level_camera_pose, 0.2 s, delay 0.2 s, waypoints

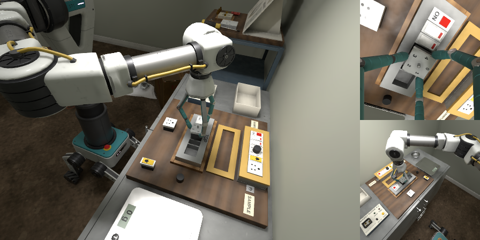R 94 463 456, 10 99 -4, 94 -11 -32, 48, tips 0 -29 199, 27 15 199, -28 15 199. Camera 560, 4 69 73, 100 -6 0
R524616364510599496594489468048t500500500i500500500m500500500

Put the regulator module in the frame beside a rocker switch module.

R524617364510599496594490467033t500503500i492497499m508497498
